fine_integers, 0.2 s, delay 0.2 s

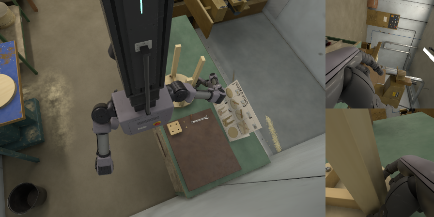R 311 -537 910, 7 70 -71, 98 -18 -8, 40, tips 14 9 124, 24 82 126, 5 45 63, -12 43 56, -28 40 51. L 270 111 1177, 42 -67 61, -89 -16 43, 40, tips 15 -9 125, 24 -84 126, 5 -43 74, -11 -40 66, -27 -37 59. Base. Camera -419 89 2409, 36 -18 -92, -33 -94 5
31086,-53661,91022,-19390,-15654,-7259,3952,1360,864,12424,2364,8173,12552,500,4459,6315,-1174,4254,5581,-2764,3968,5112,26983,11138,117730,9780,-2170,14351,3988,1468,-881,12497,2384,-8393,12591,500,-4344,7389,-1129,-3989,6600,-2695,-3718,5948,0,0,0

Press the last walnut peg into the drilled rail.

30950,-54733,91327,-19381,-15660,-7260,4046,1515,884,12424,2346,8375,12549,500,4375,7369,-1158,4068,6468,-2718,3785,5921,26986,11138,117729,9780,-2171,14351,4013,1478,-894,12499,2352,-8403,12587,500,-4350,7386,-1152,-3990,6531,-2697,-3717,5956,-7,1,-1
